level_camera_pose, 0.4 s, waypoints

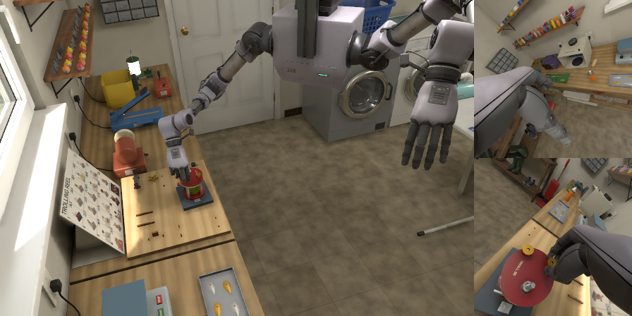R -279 973 1223, 0 100 1, 28 1 -96, 14, tips 16 32 124, 22 61 125, 5 61 125, -11 40 60, -27 38 54. L 348 492 682, 0 100 0, 48 0 88, 96, tips 15 12 123, 26 -105 124, 5 -106 125, -16 -106 122, -40 -102 103. Base. Camera 1127, -4 59 81, 100 7 0
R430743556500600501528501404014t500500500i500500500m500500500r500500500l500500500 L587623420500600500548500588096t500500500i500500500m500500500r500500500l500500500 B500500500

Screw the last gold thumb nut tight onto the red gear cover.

R430743555500600501445501417001t501520493i499488496m500489496r500501497l500501498
